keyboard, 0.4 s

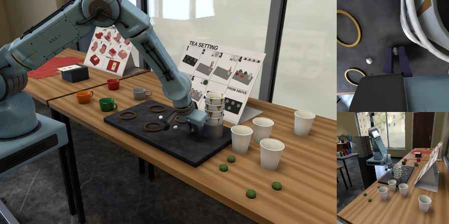R 80 480 931, 29 91 29, 72 0 -70, 12. Base. Camera 505, 0 41 91, 100 1 0

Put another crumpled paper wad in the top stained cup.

> d2 r86 s4 k1 x3
